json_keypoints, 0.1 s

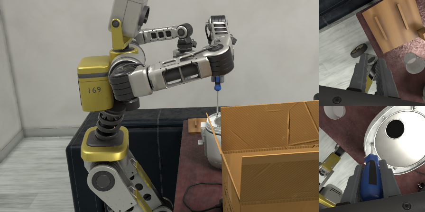R 380 42 323, -2 2 -100, 80 -59 -3, 24. L 291 391 243, -1 0 -100, 69 -73 0, 15. Base. Camera 128 -1618 817, 1 94 -33, 100 -4 -7
{"right": {"points": [383.2, 39.3, 443.2, 362.8, 54.9, 323.9, 398.1, 28.8, 322.6]}, "left": {"points": [291.5, 390.7, 362.9, 302.5, 378.0, 242.8, 278.7, 403.0, 243.0]}, "base": [0.0, 0.0, 0.000]}

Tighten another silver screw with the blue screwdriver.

{"right": {"points": [383.2, 39.2, 439.2, 372.3, 47.6, 319.6, 388.5, 36.0, 318.9]}, "left": {"points": [291.2, 390.7, 362.9, 302.2, 378.0, 242.8, 278.4, 403.0, 243.0]}}
